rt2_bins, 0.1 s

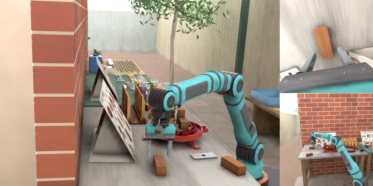R 805 538 57, 0 0 -100, 99 -14 0, 68. Camera 1168 1720 594, -22 -95 -23, -98 22 4

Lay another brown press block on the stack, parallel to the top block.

0 128 128 124 128 128 128 97
